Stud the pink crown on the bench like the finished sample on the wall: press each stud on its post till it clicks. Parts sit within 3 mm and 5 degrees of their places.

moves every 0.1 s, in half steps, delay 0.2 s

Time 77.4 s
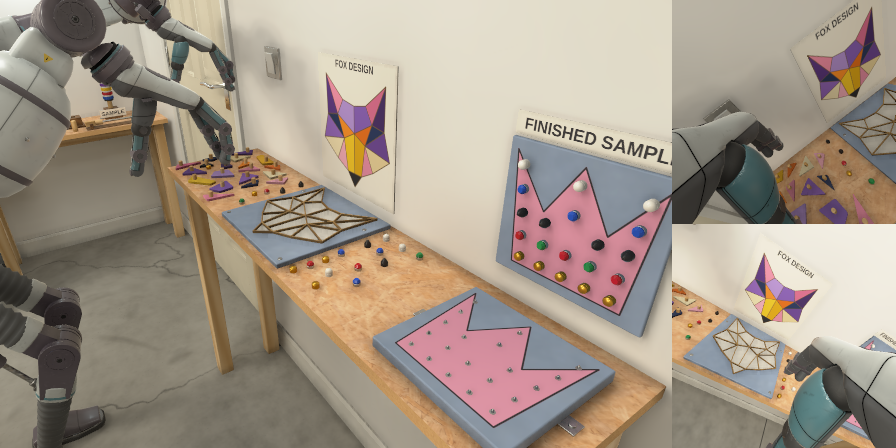C527 R434568438501600500589499546119t521486652i530630654m506630655e352588362 L415562550500600500411500455119t522514652i530370654m506370654e346512645

hold
B501498500
B503494500
B506489500
B509483500
B511478500
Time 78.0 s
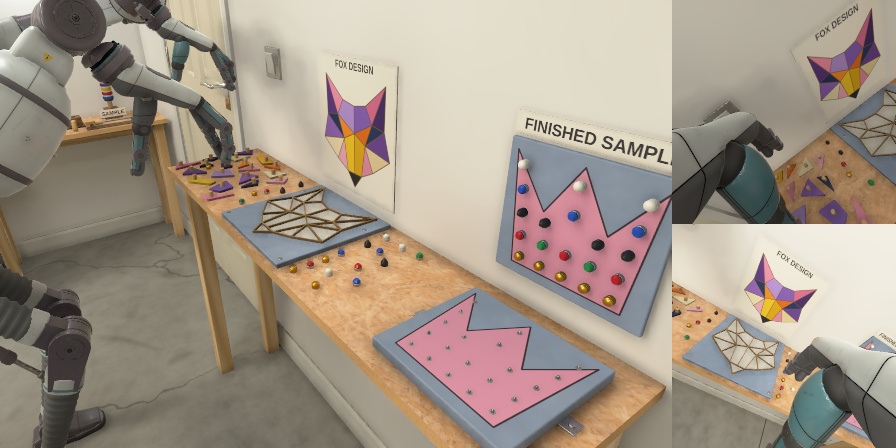C527 R436568437501600500589499546119t521486652i530630654m506630655e354588361 L417561549500600500411500455119t522514652i530370654m506370654e348512643

B513474501
B515470501
B517467501
B518466500
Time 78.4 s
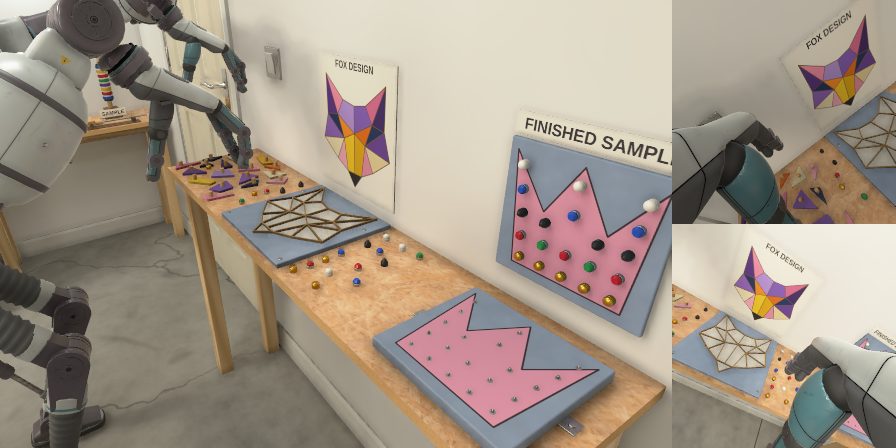C527 R446568429501600500589499546119t521486652i530630654m506630655e364588353 L427562542500600500411500455119t522514652i530370654m506370654e358512636

B518465500
B518464500
B518465501
B517468501
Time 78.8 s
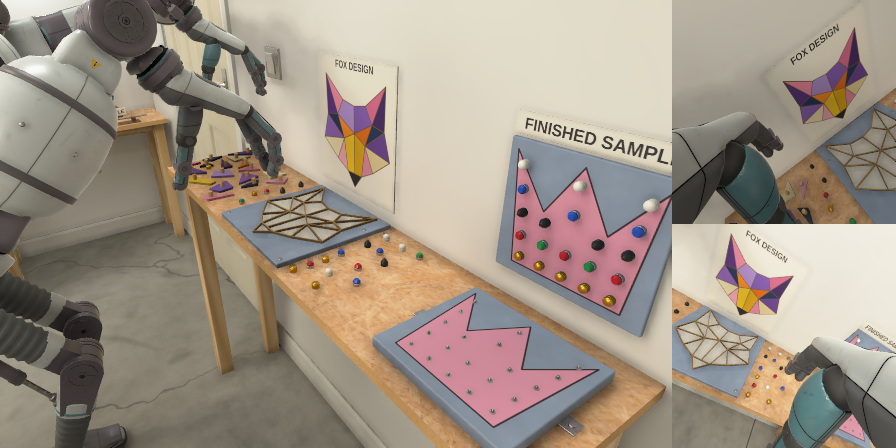C527 R460569419501600500589499546119t521486652i530630654m506630655e378588343 L441562532500600500411500455119t522514652i530370654m506370654e372512626

B515470501
B513473500
B511478500
B509483500
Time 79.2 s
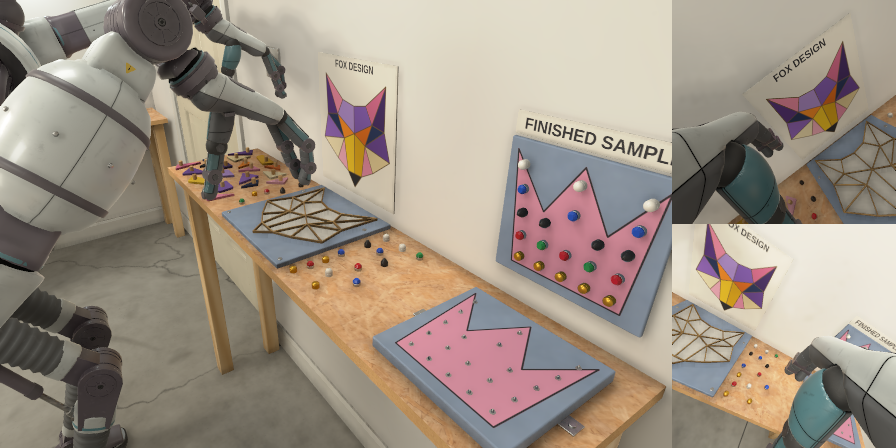C527 R473569411500600500589499546119t521486652i530630654m506630655e391588335 L453562523499600501411500455119t522514652i530370654m506370654e383512617

B506488500
B504493500
hold
hold
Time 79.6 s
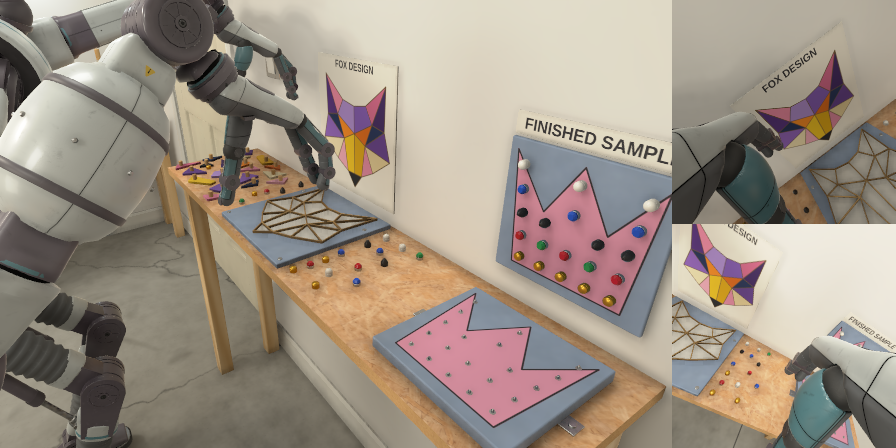C527 R478569407500600500589499546119t521486652i530630654m506630655e396588331 L459562519499600501411500455119t522514652i530370654m506370654e389512613

hold
hold
hold
hold
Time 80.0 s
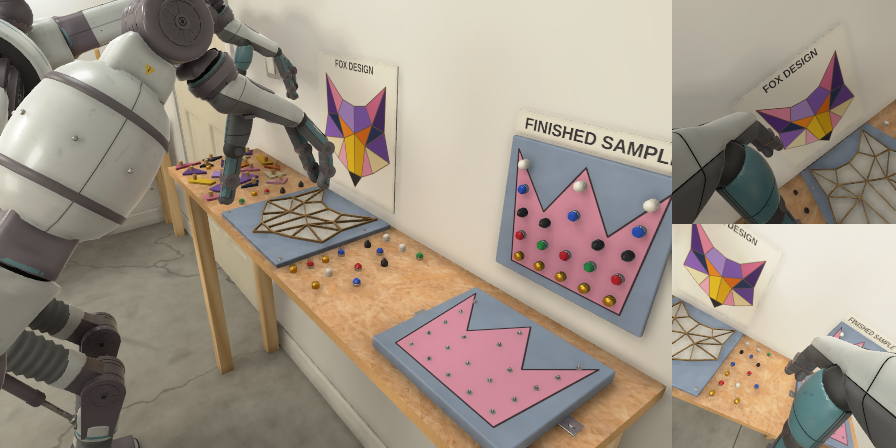C527 R478568407501600500589499546119t521486652i530630654m506630655e396588331 L458562520500600500411500455119t522514652i530370654m506370654e389512614

hold
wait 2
Ri499500500m500494500
Ri496500500m500465495
Ri494500499m501435470
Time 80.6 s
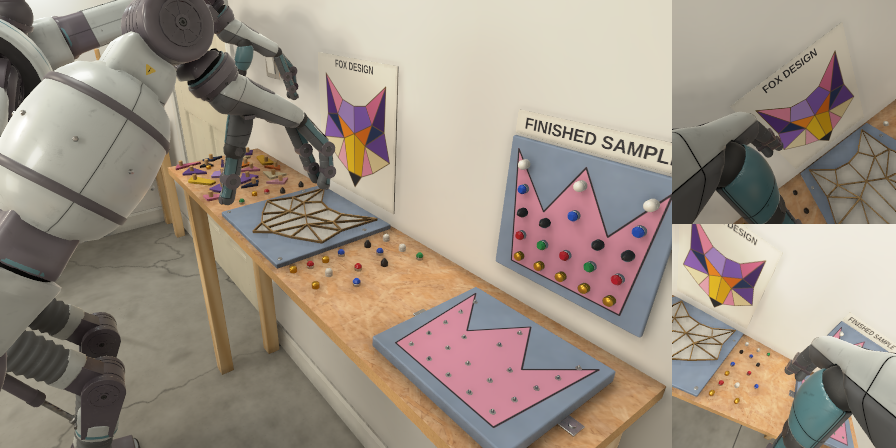C527 R478568407501600500589499546119t521486652i530630654m506630655e396588331 L458562519500600500411500455119t522514652i530370654m506370654e389512614

Ri493500499m502438449
Rm503464448
Rm502488469
hold
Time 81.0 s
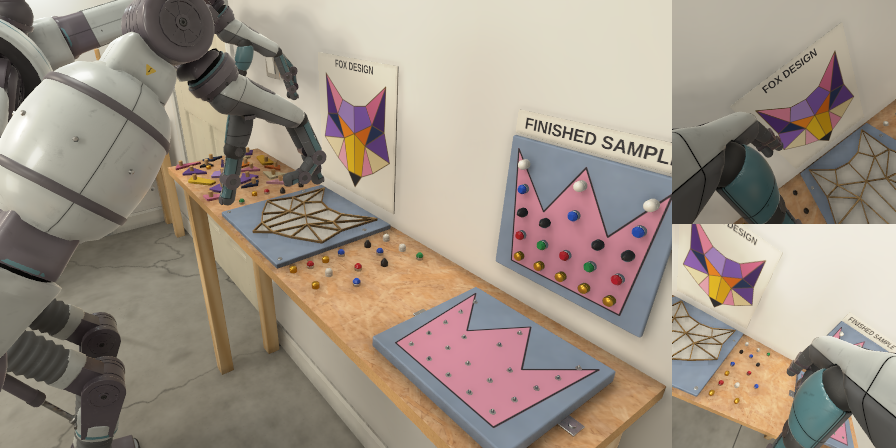C527 R478568407501600500589499546088t521486652i523629653m507560614e396588331 L459562519500600500411500455119t522514652i530370654m506370654e389512614

Rm500499496
hold
hold
hold
Ri500497501
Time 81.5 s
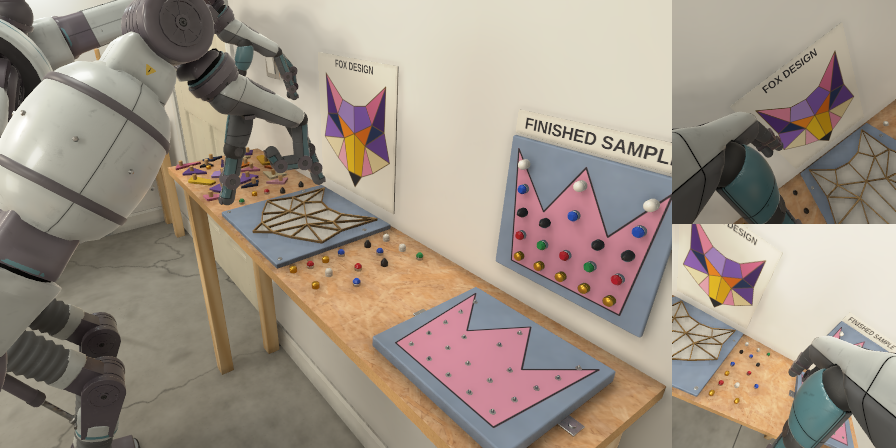C527 R478568407501600500589499546085t521486652i522629653m508554593e396588331 L458562519500600500411500455119t522514652i530370654m506370654e389512614

R504504506500504500500t500504501i500489502 L498496502
R509508512500508500500t500507502i500486502 L496492504
R509508514500508500500t500509501i500487501 L492484510502500498500
R509508514500508500500t500510500i500489500 L489478515504500496500
R509514516500510500500t500511500i500489500 L485470519504500494500
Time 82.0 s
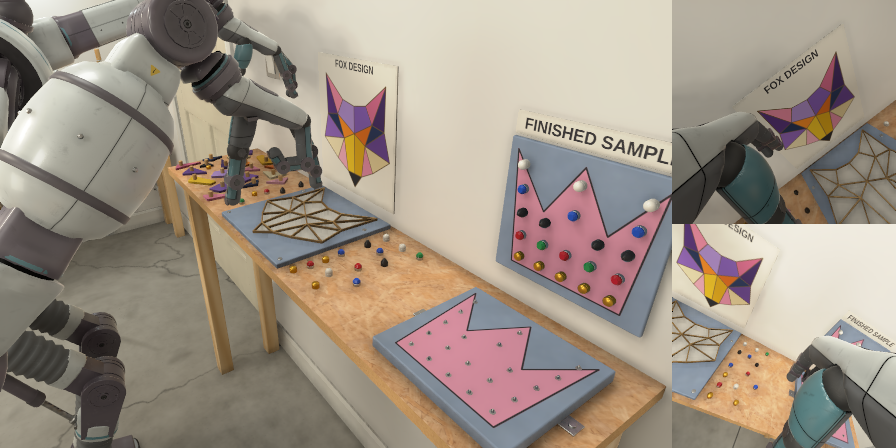C527 R479570409500600500591499542072t522493654i522615655m508554593e397587330 L458560520500600501411501455119t522514652i530370654m506370654e388511614

R509520516500510500500t500510500i500489495 L481464521504500494500
R509524516500510500500t500510500i501490489 L477458525504500494500
R511526516500510498500t500510499i502491485 L477454529504500494500e463472520
R511530516500510498500t500510494i502492486 L475450531506500494500
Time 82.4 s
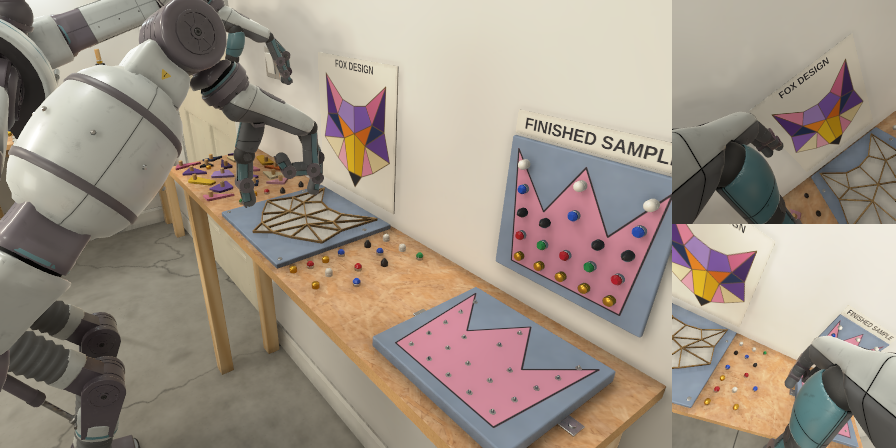C527 R482575413500600500594500534048t522508653i522598647m508554593e398586330 L453551526506600504411507455119t522514652i530370654m506370654e382508618

R511534516500510500500t501511486i502491491 L471446531506500492500
R511538518500510500500t502510482i502490496 L471444533506500492500
R509538518500510500500t501508486i501490499 L472444535506500492500
R509540518500510500500t501508493i501490500 L472442537506500492500e449472520
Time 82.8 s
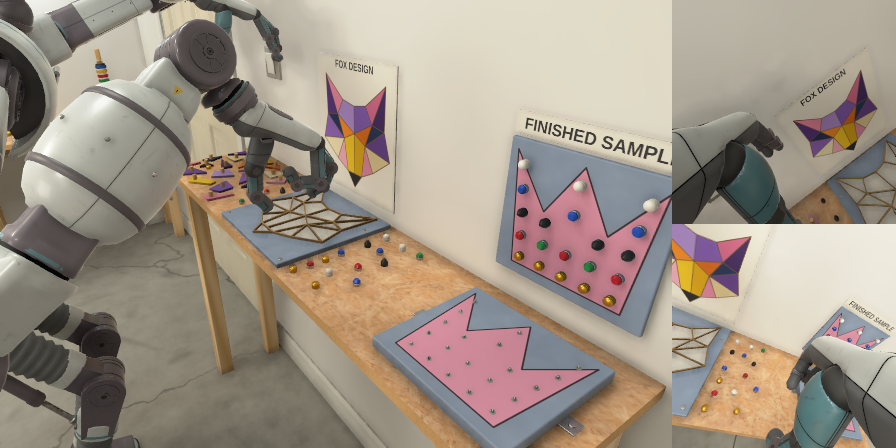C527 R484581416500600500596500528030t523521640i525588635m508554593e398585330 L448541532511599508411514456119t522514652i530370654m506370654e373502623

R511540516500512498500t500509497i500495500 L470442537506500492500e447474520
R511540516500512498500t500509499i500496500 L470442535506500492500e447474518
R511542516500510500500 L470442535506500492500e451482516
R511542516500508500500t500507500 L472444535506500492500e451484516
